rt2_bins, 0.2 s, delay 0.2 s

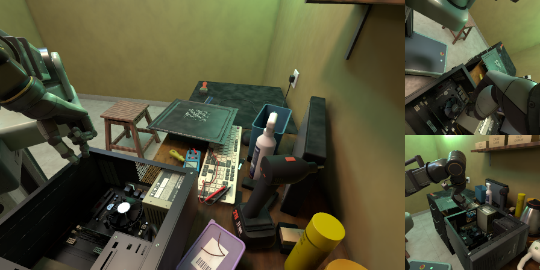R 105 -459 240, 7 -42 -91, 63 72 -29, 6, tips 15 32 124, 15 62 126, 6 43 74, -10 41 66. Camera 135 -865 523, 48 66 -58, 82 -58 2

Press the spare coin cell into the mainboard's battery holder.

0 128 127 128 128 128 128 239 128 128 128 128 128 128 128 128 128 128 128 128
